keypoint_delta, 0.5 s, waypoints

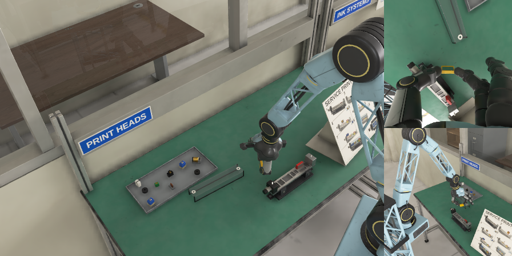R 175 1157 1019, -10 97 22, -4 -22 97, 28, tips 0 -27 175, 30 95 176, 0 25 177, -30 95 177. Base. Camera 1279, -6 68 73, 100 8 0

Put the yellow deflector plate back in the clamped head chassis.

R612501519524499507569508464t500511496i500500499m500482494r500500500
